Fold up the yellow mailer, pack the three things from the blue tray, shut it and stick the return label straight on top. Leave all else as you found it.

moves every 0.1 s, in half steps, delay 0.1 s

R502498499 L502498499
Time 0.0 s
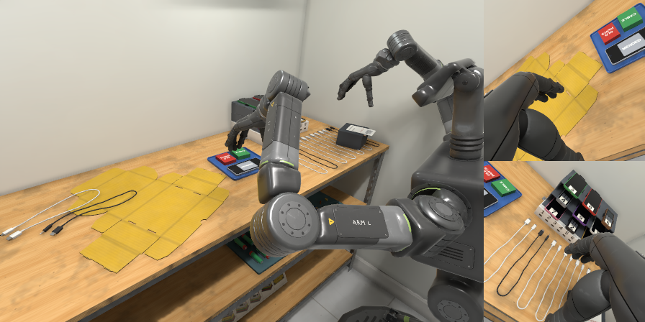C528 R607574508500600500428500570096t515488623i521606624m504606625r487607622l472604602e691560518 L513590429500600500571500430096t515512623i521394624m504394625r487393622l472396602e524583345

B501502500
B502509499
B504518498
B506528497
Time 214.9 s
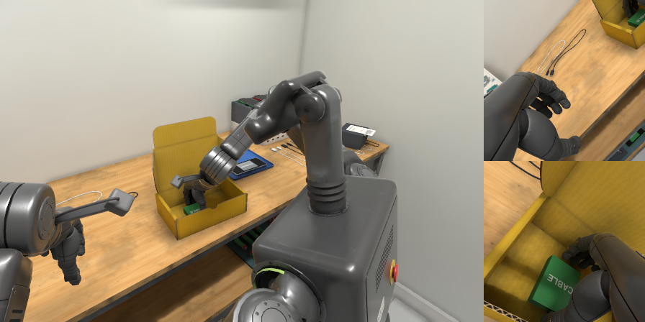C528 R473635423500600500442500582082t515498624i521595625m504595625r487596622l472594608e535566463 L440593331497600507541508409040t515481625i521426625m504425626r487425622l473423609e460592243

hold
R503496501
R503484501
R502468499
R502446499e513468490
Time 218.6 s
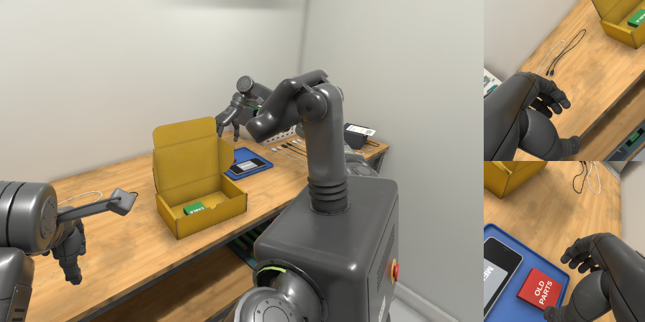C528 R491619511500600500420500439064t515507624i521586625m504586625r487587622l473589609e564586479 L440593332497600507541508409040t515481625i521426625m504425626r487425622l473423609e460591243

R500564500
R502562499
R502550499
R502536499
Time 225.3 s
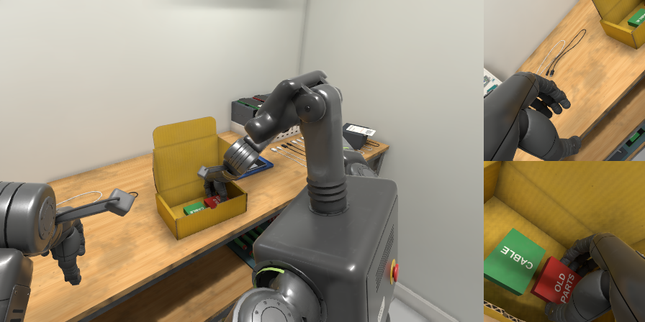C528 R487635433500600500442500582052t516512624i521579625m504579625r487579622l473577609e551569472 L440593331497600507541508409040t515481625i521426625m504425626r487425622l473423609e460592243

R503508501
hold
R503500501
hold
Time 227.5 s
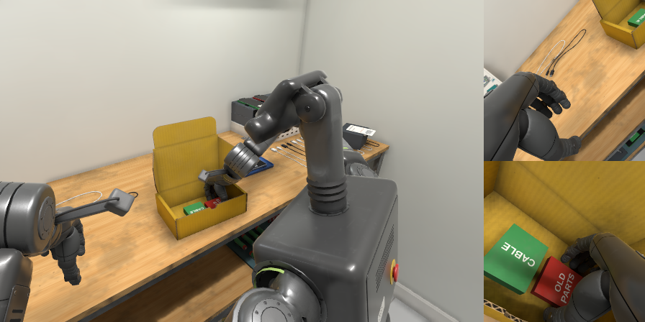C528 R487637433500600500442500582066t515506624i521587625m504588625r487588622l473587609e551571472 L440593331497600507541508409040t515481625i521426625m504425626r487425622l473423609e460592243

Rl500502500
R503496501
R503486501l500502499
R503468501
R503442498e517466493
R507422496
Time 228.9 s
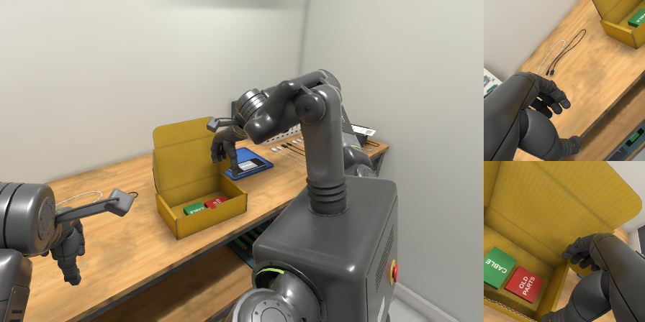C528 R495599431500600500442500582083t515498624i522596626m504596625r487596622l473593608e565555468 L440593331497600507541508409040t515481625i521426625m504425626r487425622l473423609e460592243

R539430579
R536450595e570530517
R531474607e568540518
R526494610e561546518
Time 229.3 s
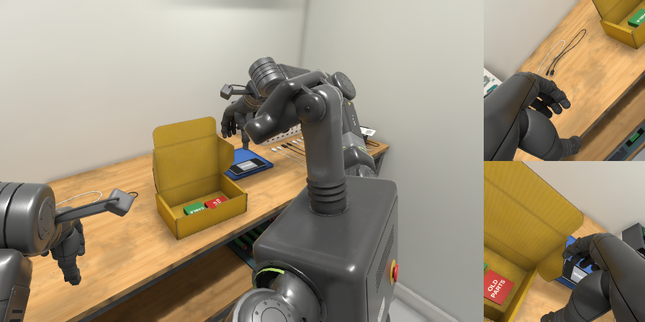C528 R501585445500600499442501582083t515498624i521596626m504596625r487596622l473593608e577558470 L440593331497600507541508409040t515481625i521426625m504425626r487425622l473423609e460592243

R521512613503498501500e555556519
R517526610e548556516
R516540604e545556513
R514550600e542550508
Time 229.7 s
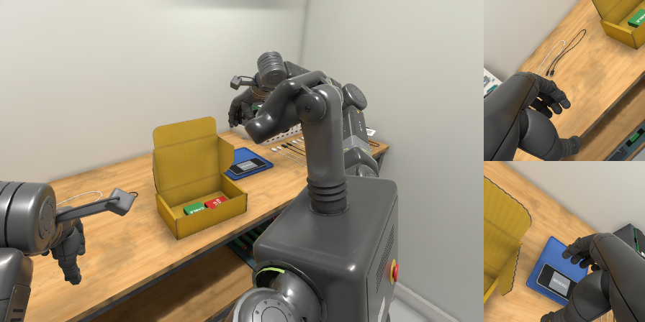C528 R505587466500600500441500581083t515498624i521596626m504596625r487596622l473593608e588568474 L440593332497600507541508409040t515481625i521426625m504425626r487425622l473423609e460592243

R514558596
R514566591
R512576581
R512584574500500500500
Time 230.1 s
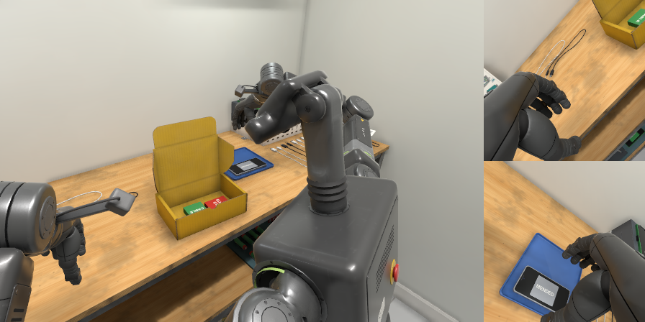C528 R508598485500600500441500581083t515498624i521596626m504596625r487596622l473593608e596578475 L440593332497600507541508409040t515481625i521426625m504425626r487425622l473423609e460592243

R512592560
R512592549
R509564527
R505526509
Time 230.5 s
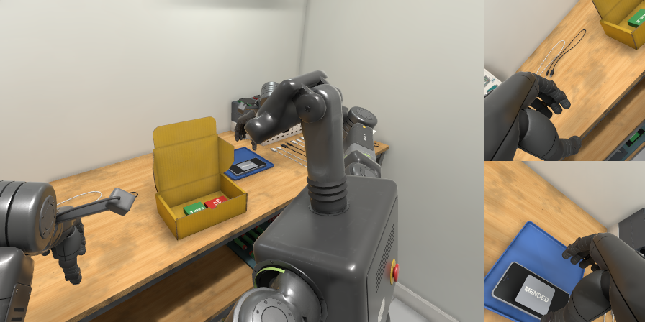C528 R509613496501600500441501581083t515498624i521596625m504596625r487596622l473593608e601586475 L440593332497600507541508409040t515481625i521426625m504425626r487425622l473423609e460592243

hold
hold
hold
hold
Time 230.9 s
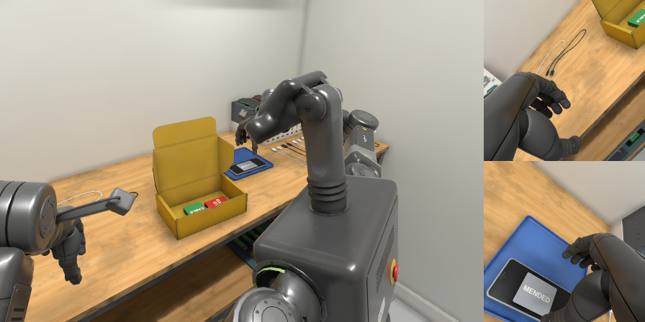C528 R510619499500600500441500581083t515498624i521596626m504596625r487596622l473593608e602588475 L440593332497600507541508409040t515481625i521426625m504425626r487425622l473423609e460592243

hold
R499496498
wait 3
R502520496
R502544496
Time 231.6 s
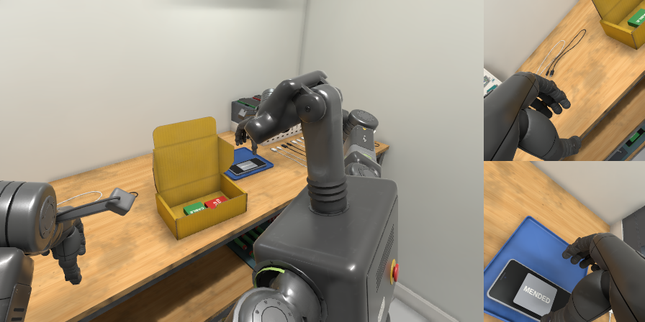C528 R510619499500600500441500581083t515498624i521596626m504596625r487596622l473593608e602587475 L440593332497600507541508409040t515481625i521426625m504425626r487425622l473423609e460592243

R502560496
R502558499
R502546499
R502536499
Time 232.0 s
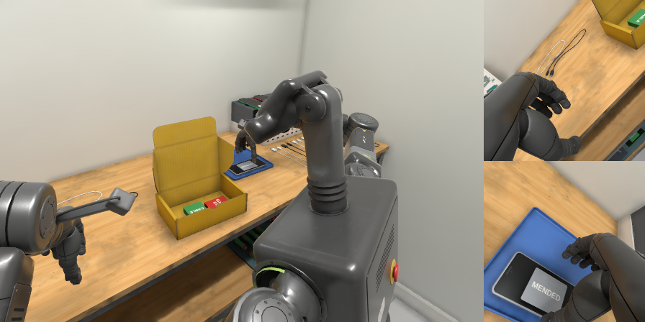C528 R510627498500600500441500581083t515498624i521596625m504596625r487596622l473593608e603590475 L440593332497600507541508409040t515481625i521426625m504425626r487425622l473423609e460592243

R501526497
R500524500
R498516504
R497508506e495494503
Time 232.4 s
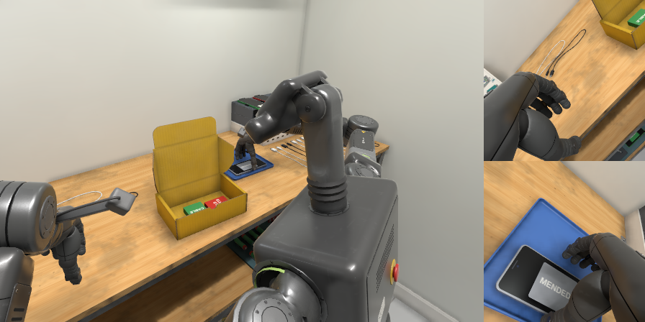C528 R510635498500600500441500581083t515498624i521596625m504596625r487596622l473593608e604592475 L440593332497600507541508409040t515481625i521426625m504425626r487425622l473423609e460592243

R495502507e495488503
R495500507e493496500
R500504500
R506506494
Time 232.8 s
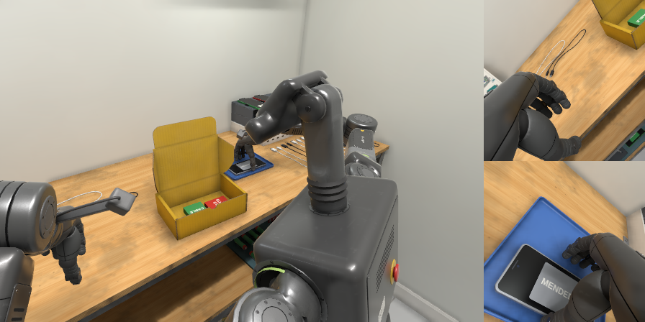C528 R509636499500600500441500581084t515497624i521596625m504596625r487596622l473593608e603590475 L440593332497600507541508409040t515481625i521426625m504425626r487425622l473423609e460592243

R507506492t500502500
Rt500501500
hold
R502502499m501498501
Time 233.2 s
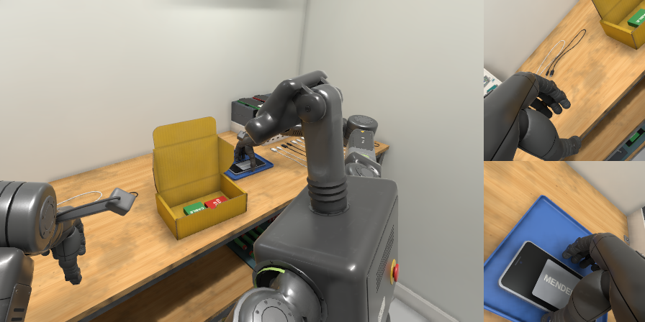C528 R509637499500600500441500581083t515498624i521596625m504598625r487596622l473593608e604591475 L440593332497600507541508409040t515481625i521426625m504425626r487425622l473423609e460592243

Rm501497501
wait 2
Rt500505500i500495500m500495500r500496500l499494502
hold
Rt500505500i500495500m500495500r500496500l499495501
Rt500499500i500495500m500495500r500495500
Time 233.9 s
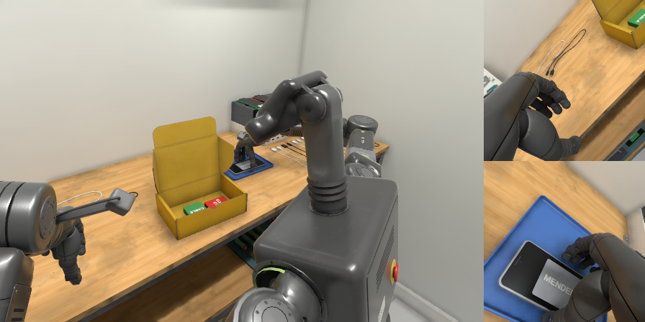C528 R509637499500600501441499581078t515501624i521592626m504596625r487593622l473586610e604591475 L440593332497600507541508409040t515481625i521426625m504425626r487425622l473423609e460592243

Ri500495500m500494500l499502499
Ri500495500r500495500l499503498
Ri500495500m500495501r500495500l499503498
Ri500495500m500495501r500495500l499503498
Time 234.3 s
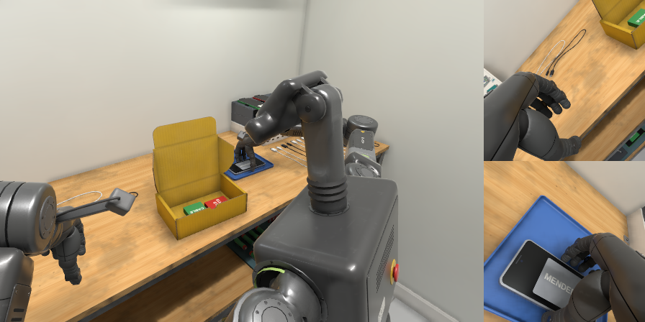C528 R509637499500600500441499581074t515500624i521588625m504591625r487588622l473583611e604591475 L440593332497600507541508409040t515481625i521426625m504425626r487425622l473423609e460592243

Ri500495500m500495500r500495500l499508498
Ri500501500r500495500
Rm500495500r500499500
Rm500495500r500501500
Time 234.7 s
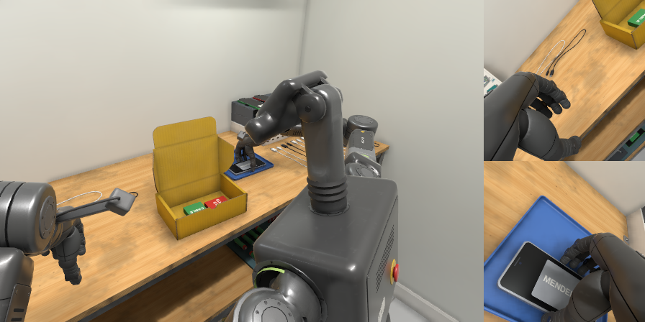C528 R509637499500600501441499581072t515499624i521584625m504588625r487583622l473586610e604591475 L440593332497600507541508409040t515481625i521426625m504425626r487425622l473423609e460592243

Rm500495500
Rm500495500
Rt500505501i500498500m500499500
Rt500514501i499493500m500498500r500498500
Rt500522500i499489499m500496499l500499500
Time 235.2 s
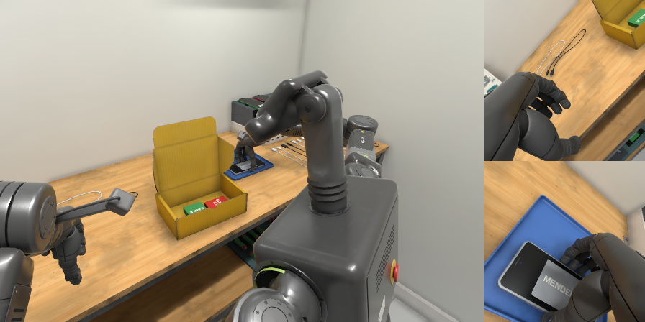C528 R509637499500600500441499581069t515500624i521585625m504584625r487584622l472591609e604591475 L440593332497600507541508409040t515481625i521426625m504425626r487425622l473423609e460592243

Rt500524499i499488499m500494499r500497500
Ri500488499m500493499l500499500
Ri500487499l500498501
hold
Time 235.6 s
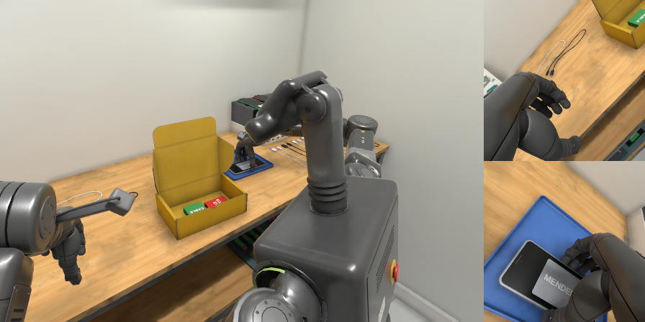C528 R509637499500600500441500581067t516502625i521584625m504584625r487584622l472589609e604591475 L440593332497600507541508409040t515481625i521426625m504425626r487425622l473423609e460592243

Rr501496499
Rl500501500
hold
R502498499
R502492499
R502484499
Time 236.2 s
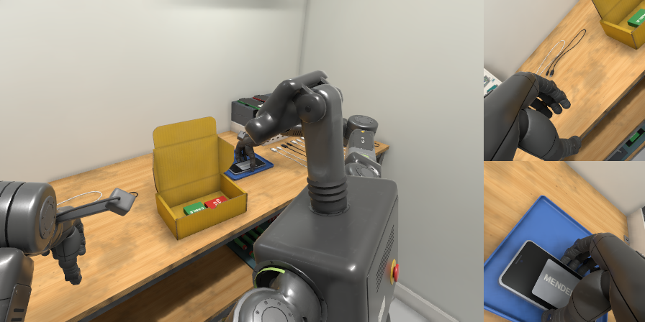C528 R509637499500600500441500581067t516502625i521584625m504584625r488583621l472588610e604591475 L440593332497600507541508409040t515481625i521426625m504425626r487425622l473423609e460592243

R502472499
R502452499
R504430495
R522414485
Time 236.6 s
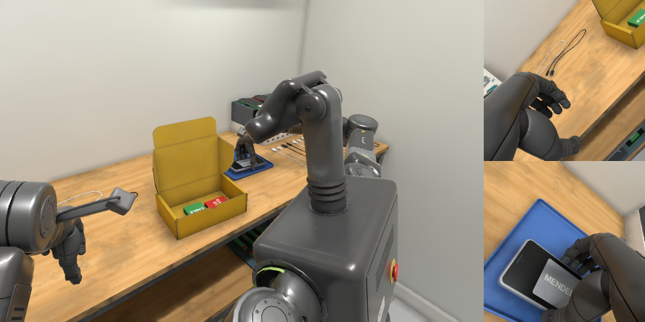C528 R510634499500600500441500581067t516502625i521584625m504584625r488582621l472588610e604591475 L440593332497600507541508409040t515481625i521426625m504425626r487425622l473423609e460592243

R540406473
R550408459500502500500
R550408450
R543410443
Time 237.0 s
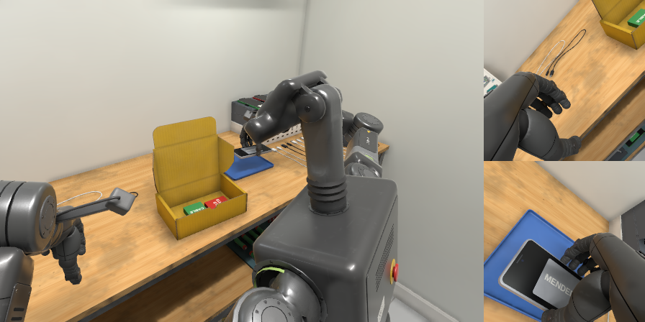C528 R515617495500600500441500581067t516502625i521584625m504584625r488582621l472588610e607589474 L440593332497600507541508409040t515481625i521426625m504425626r487425622l473423609e460592243

R535412436e506478494
R523416427e495466499
R512422417
R498434409
